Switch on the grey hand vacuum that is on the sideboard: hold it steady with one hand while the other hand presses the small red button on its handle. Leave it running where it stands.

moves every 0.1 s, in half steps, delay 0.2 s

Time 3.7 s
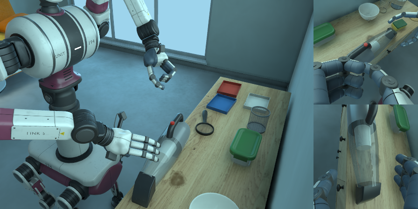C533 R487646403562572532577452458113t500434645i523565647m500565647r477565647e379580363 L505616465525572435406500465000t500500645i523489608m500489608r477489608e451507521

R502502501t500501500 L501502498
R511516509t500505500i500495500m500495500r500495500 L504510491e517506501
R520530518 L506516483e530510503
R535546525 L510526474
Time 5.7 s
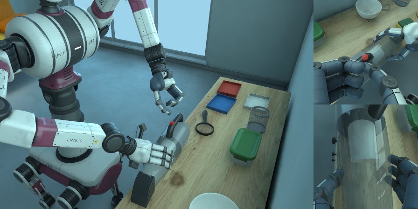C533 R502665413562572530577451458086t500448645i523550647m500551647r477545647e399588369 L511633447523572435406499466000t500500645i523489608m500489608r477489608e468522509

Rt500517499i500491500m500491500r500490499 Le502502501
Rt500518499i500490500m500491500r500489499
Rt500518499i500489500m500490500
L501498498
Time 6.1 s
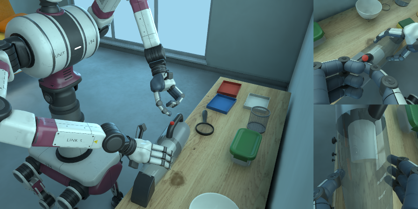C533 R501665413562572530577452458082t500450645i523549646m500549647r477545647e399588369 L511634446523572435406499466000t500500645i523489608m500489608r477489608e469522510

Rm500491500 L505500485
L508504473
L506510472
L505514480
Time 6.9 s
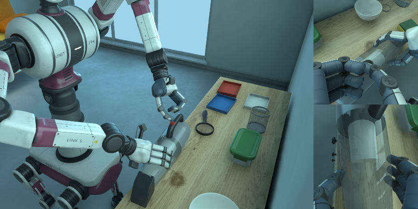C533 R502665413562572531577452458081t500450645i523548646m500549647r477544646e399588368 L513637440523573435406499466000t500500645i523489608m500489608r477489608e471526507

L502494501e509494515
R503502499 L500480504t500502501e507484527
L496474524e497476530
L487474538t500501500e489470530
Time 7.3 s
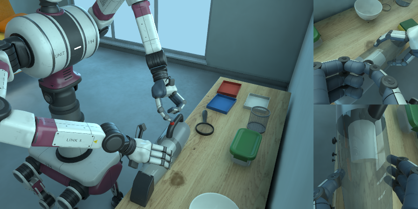C533 R501665413562572531577452458081t500450645i523548646m500549647r477544646e399588369 L513637440523572435406499466000t500499644i523489608m500489608r477489608e472526508

L489484528e493480521
L497496512e499494508
Le502500501
hold
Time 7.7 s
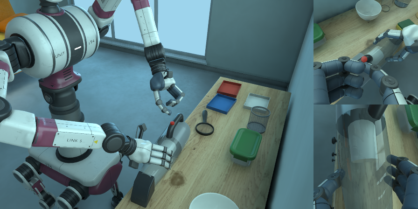C533 R502665413562572531577452458081t500450645i523548646m500549647r477544646e399588369 L511632446523572435406499466000t500500645i523489608m500489608r477489608e471521513

hold
Rt500514500i500493500m500494500r500492500 L497488512
Rt500505500i500497500m500498500r500497500 L492474523
Rt500499500i500501500m500501500r500501500 L488458536
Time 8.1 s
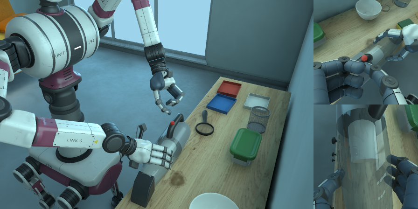C533 R502665413562572531577452458081t500450645i523548646m500549647r477544646e399588369 L511632446523572435406499466000t500500645i523489608m500489608r477489608e471521513

R498498499t500498500i500502500m500502500r500502500 L485452544
R489488495t500497500i500503500m500503500r500503500 L483448547
R476472489t500496500i500504500m500504500r500504500 L482446549
R458450481t500489500i500511500m500512500r500514500 L482446549
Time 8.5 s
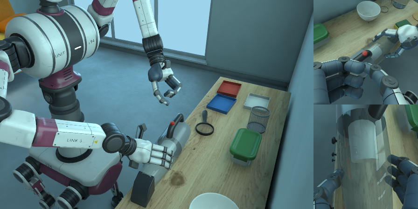C533 R502665412562572531577452458085t500448645i523550646m500550646r477546646e399588369 L509624453523572435406499466000t500500645i523489608m500489608r477489608e468514522

R445432475t500482500i500514501m500514501r500521500 L483448547
R440422473t500480500i500517501m500519500r500522500e421468481 L485452544500500500500
R441420471r500513501e414474485 L487458538
R443418472i500508500r500508500e416476490 L491468529
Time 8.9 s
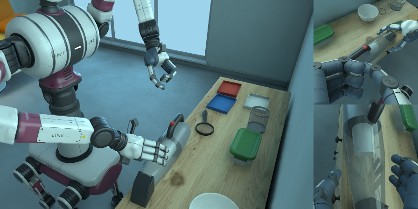C533 R495658409562572530577451458098t500442645i523556647m500558647r477554647e389582365 L505614462524572435406499466000t500500645i523489608m500489608r477489608e465507540

R446418473i500504500r500503500e425478496 L493476521
R455430479i500503499e436484500
R467448485e455490502 L499496502
R482472492
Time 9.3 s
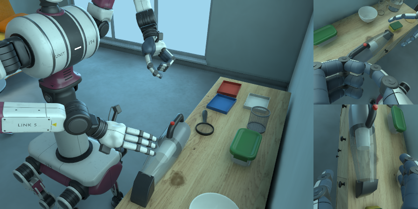C533 R481638403562572530577451458126t500425645i523573647m500574647r477574647e371577363 L503606470524572435406500466000t500500645i523489608m500489608r477489608e463505555

R495490498
hold
hold
hold
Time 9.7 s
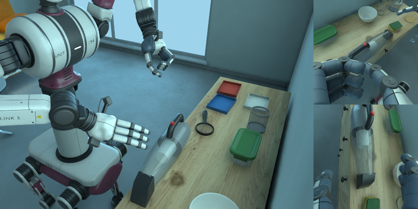C533 R477631401562572530577451458126t500424645i523574646m500574647r477574647e365575363 L502605470523572435406499466000t500500645i523489608m500489608r477489608e463505556

hold
hold
hold
hold
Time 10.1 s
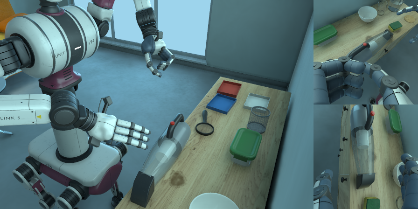C533 R477631401562572530577452458126t500424645i523574646m500574647r477574647e365575363 L502605470523572435406499466000t500500645i523489608m500489608r477489608e463505556

hold
hold
hold
hold
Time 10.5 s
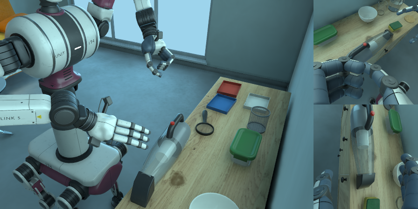C533 R477631401562572530577452458126t500424645i523574646m500574647r477574647e365575363 L502605470523572435406499466000t500500645i523489608m500489608r477489608e463505556

done
